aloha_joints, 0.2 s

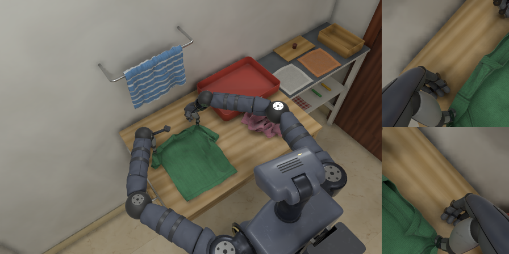R joints 92 14 -96 55 83 -60 31, 711 -61 846, -15 0 -99, 96 24 -15, 32, tips 15 24 125, 21 70 125, 4 70 125, -13 71 122, -28 73 109. L joints 94 30 -99 65 88 -60 23, 693 179 846, -19 0 -98, -95 24 18, 32, tips 14 -24 124, 21 -70 125, 4 -70 125, -13 -71 122, -27 -73 109. Torso joints 562. Base. Camera -118 374 2099, 52 -26 -81, -54 -84 -8
[1.637, 0.530, -1.721, 1.126, 1.540, -1.041, 0.398, 0.33, 0.014, -0.024, 0.124, 0.021, -0.070, 0.125, 0.004, -0.070, 0.125, -0.013, -0.071, 0.122, -0.027, -0.073, 0.109, 1.605, 0.244, -1.681, 0.953, 1.442, -1.053, 0.540, 0.33, 0.015, 0.024, 0.125, 0.021, 0.070, 0.125, 0.004, 0.070, 0.125, -0.013, 0.071, 0.122, -0.028, 0.073, 0.109, 0.562, 0.000, 0.000, 0.000]

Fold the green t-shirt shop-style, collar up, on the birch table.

[1.629, 0.523, -1.716, 1.122, 1.505, -0.987, 0.390, 0.38, 0.015, -0.022, 0.124, 0.021, -0.072, 0.125, 0.004, -0.072, 0.125, -0.013, -0.072, 0.122, -0.028, -0.075, 0.109, 1.602, 0.248, -1.684, 0.966, 1.401, -0.998, 0.541, 0.38, 0.015, 0.022, 0.125, 0.021, 0.072, 0.125, 0.004, 0.072, 0.125, -0.013, 0.073, 0.122, -0.028, 0.074, 0.109, 0.562, 0.000, 0.000, 0.000]
